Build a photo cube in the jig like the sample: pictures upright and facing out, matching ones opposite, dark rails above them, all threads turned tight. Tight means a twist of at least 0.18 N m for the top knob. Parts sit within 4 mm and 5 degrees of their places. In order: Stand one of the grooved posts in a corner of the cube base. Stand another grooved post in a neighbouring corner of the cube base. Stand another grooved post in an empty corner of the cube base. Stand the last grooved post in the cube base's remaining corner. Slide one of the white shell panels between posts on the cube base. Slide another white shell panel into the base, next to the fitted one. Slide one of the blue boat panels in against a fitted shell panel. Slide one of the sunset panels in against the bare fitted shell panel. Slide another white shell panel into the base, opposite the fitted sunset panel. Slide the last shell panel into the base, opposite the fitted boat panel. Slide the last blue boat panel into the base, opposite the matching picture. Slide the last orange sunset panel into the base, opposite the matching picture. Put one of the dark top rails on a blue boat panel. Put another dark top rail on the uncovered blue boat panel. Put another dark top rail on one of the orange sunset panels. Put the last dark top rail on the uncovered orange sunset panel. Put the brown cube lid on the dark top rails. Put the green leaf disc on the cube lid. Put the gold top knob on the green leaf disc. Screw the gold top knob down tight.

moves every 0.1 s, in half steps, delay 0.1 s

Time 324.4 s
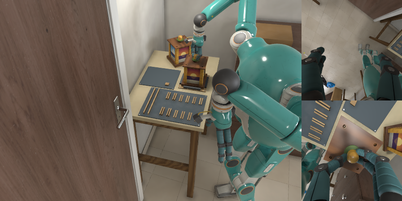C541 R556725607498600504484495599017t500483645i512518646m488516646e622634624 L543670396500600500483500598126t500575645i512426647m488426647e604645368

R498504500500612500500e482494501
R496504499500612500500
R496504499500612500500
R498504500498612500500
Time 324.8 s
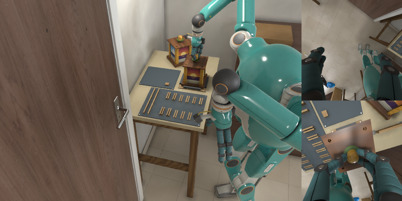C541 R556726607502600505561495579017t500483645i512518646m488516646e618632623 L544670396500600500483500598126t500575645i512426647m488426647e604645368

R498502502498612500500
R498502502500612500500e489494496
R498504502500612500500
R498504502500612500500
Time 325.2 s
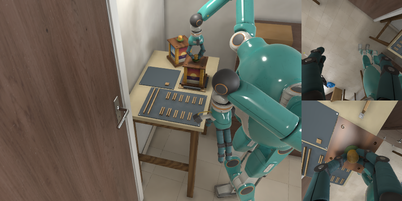C541 R555726607505600502599495510017t500483645i512518646m488516646e616629622 L543670396500600500483500598126t500575645i512426647m488426647e604645368

R500502502500612500500
R500502502500612500500e496486489
R499504504500612500500
R501504504500612500500
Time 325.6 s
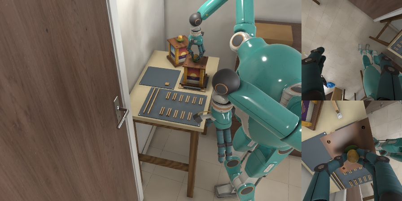C541 R555726608505600499575495434017t500483645i512518646m488516646e614626620 L543670396500600500483500598126t500575645i512426647m488426647e604645368

R502502502500612500500
R502502502500612500500e495480481
R502504502500612500500e504492491
R502504500500612500500e507494493
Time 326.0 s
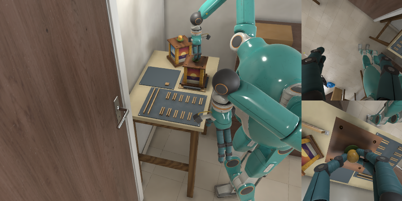C541 R556726608503600496504496400017t500483645i512518646m488516646e613622616 L543670396500600500483500598126t500575645i512426647m488426647e604645368

R504502501500610500500e507494493
R502502500500600500500e505492493
R502504500500584500500e505496497
R502504500500550500500
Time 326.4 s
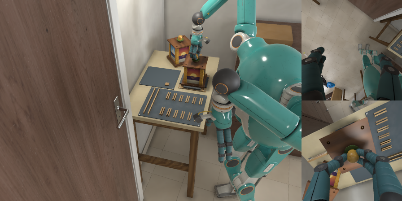C541 R556726608499600496434496425017t500483645i512518646m488516646e615621614 L544670396500600500483500598126t500575645i512426647m488426647e604645368

R500502500500520500500
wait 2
Rt500507498i500494498m500495499
Rt500502499i500498499m500498499
Rt500499500i500501500m500501500
Rt500498500i500502500m500502500
Rt500497500i500503500m500504500
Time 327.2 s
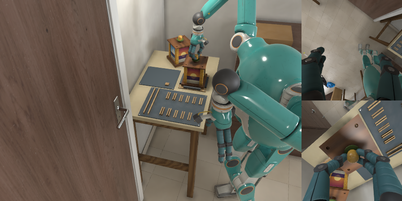C541 R556726608499600496423496436019t500482645i512519646m488517646e615620613 L543670396500600500483500598126t500575645i512426647m488426647e604645368

Rm500503500
Ri500502500
hold
R500500500500494500500t500499500i500500501m500502500
R500500500502464500500t500498500
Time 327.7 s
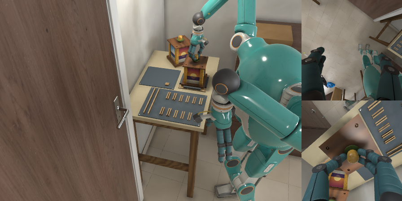C541 R556726608499600496424496435025t500479645i512522646m488520646e615620614 L543670396500600500483500598126t500575645i512426647m488426647e604645368

R500498500504428503500e513518517
R500498500504402501500t500498501i500501500
R500496498506390501500i500501500
R498498498506386501500
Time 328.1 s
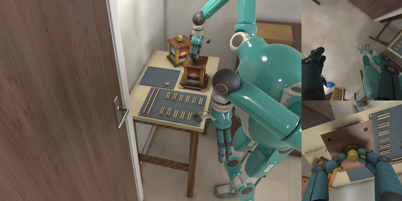C541 R556726608499600497460497408028t500477645i512522647m488522646e617623616 L544669396500600500483500598126t500575645i512426647m488426647e604645368

R498498498504386499500e508526520
R498498500502386498500
R498500502500388500500
R498500502500390500500
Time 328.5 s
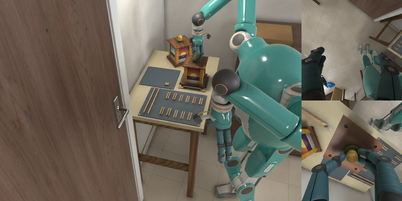C541 R556725608501600500542500409029t500476646i512523647m488522646e619628620 L543670396500600500483500598126t500575645i512426647m488426647e604646368

R498500500500390500500
R498500498500390500500e506520513
R498500498500390500500
R498500498500390500500
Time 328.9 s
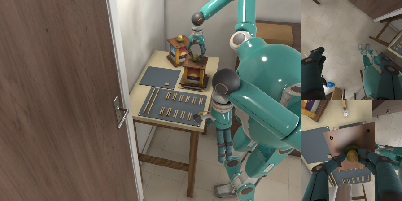C541 R556725608501600500595499468029t500476646i512523647m488522646e620631623 L543670396500600500483500598126t500575645i512426647m488426647e604645368

R500500498500390500500e506516511
R500500498500390502500
R500500498500390502500
R500500498500390500500
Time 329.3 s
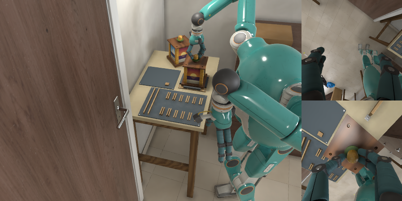C541 R555725607500600500583500556029t500476646i512523647m488522646e621635625 L543670396500600500483500598126t500575645i512426647m488426647e604645368

R500500498500390500500e504516509
R500500498500390500500
R502500498500390500500
R502502498500390500500e505514505
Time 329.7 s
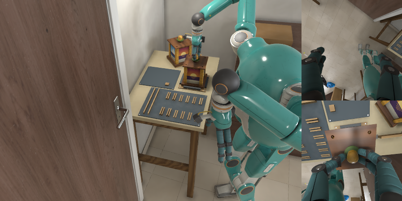C541 R555725607500600500526500597029t500476646i512523647m488522646e622638626 L543670396500600500483500598126t500575645i512426647m488426647e604645368

R502500498500390500500
R502500500500390500500
R502500500500390502500e507512505
R502500500500390500500
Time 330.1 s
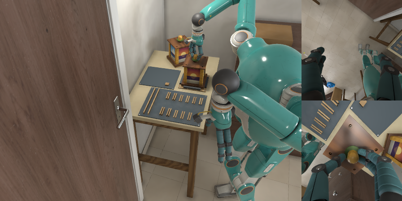C541 R556725607501600500448500585029t500476646i512523647m488522646e623640627 L543670396500600500483500598126t500575645i512426647m488426647e604646368

R502500502500392500500
R502502502500400500500e505512505
R502500500500416500500
R500500500500450500500
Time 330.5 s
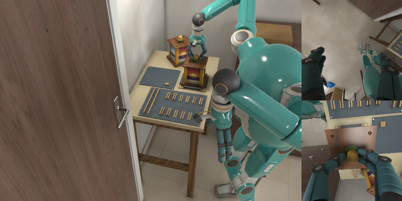C541 R556725607500600500403500524029t500476646i512523647m488522646e624643628 L543670396500600500483500598126t500575645i512426647m488426647e604645368

R500500500500482500500
hold
hold
Rt500506500i500494500m500496501
hold
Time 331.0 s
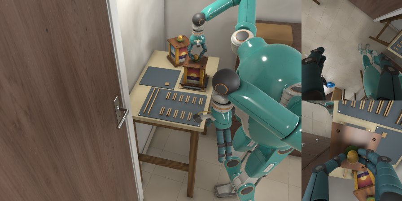C541 R556725607500600500400500501029t500476646i512523647m488522646e624643628 L543670396500600500483500598126t500575645i512426647m488426647e604645368

Rt500506500m500495500
Rt500506500i500494500m500500499
Rt500501499i500494499m500500499
Rt500502499i500498499m500497499
